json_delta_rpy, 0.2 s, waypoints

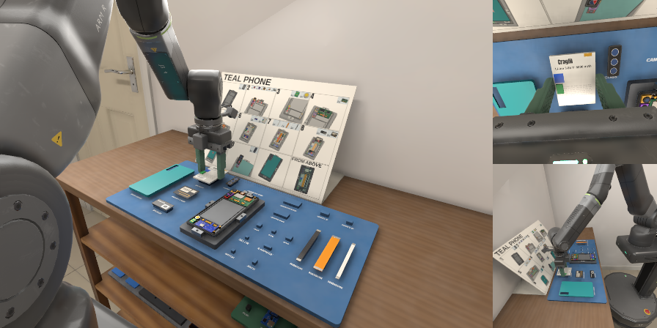R 596 180 41, 0 0 -100, -10 -99 0, 58. Camera 44 -223 384, 80 43 -43, 48 -88 1

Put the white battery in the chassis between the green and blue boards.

{"arm": {"position": {"x": -28.8, "y": -26.0, "z": 8.2}, "grip": 0.48}}
